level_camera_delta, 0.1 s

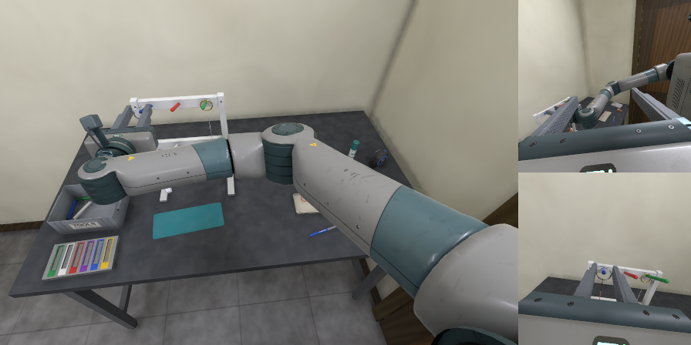R -305 396 553, -11 12 99, 99 0 11, 36. L -350 206 161, 84 7 54, 55 -11 -83, 128. Camera 1598, 0 75 66, 100 0 0

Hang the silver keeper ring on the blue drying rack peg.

R497514528500500500490 L500500500500500500500
